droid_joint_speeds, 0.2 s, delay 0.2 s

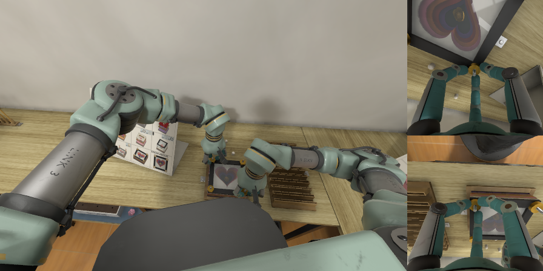R joints 45 49 -71 137 -164 122 171, 307 -208 71, 0 0 -100, 68 73 0, 19, tips 0 -17 144, 17 4 145, -11 15 144. L joints 89 -11 -122 72 -100 70 -166, 467 -116 68, 0 0 -100, -67 74 0, 21, tips 0 19 147, 13 -17 146, -14 -7 145. Torso joints 387. Base. Camera 102 -15 668, 63 -11 -76, -17 -98 0

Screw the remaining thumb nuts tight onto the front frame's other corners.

[0.37, 0.04, -0.49, 0.02, 0.21, -0.38, -1.60, 0.76, 0.000, 0.006, 0.002, -0.002, -0.005, -0.001, 0.000, 0.000, 0.000, -0.04, 0.04, 0.09, 0.01, -0.11, 0.08, 2.00, 0.76, 0.000, 0.009, 0.002, 0.007, 0.014, 0.002, -0.023, -0.010, 0.005, 0.000, -0.001, -0.001, 0.00]
